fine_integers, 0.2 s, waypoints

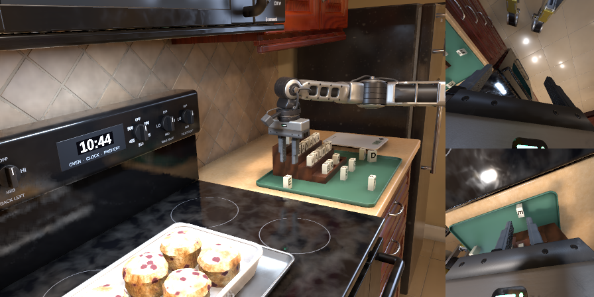R 568 -382 100, 0 0 -100, 59 -81 0, 29. L 280 -11 276, 0 0 -100, 0 100 0, 110. Camera 1006 612 470, -22 -93 -29, -97 25 -6
56819,-38229,9963,-29850,-9667,59,2865,27992,-1130,27622,-26,31405,-23,11000

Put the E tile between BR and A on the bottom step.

57444,-38192,6363,-29651,-10297,-3,2865,27914,-1218,27625,-34,31411,-25,11000
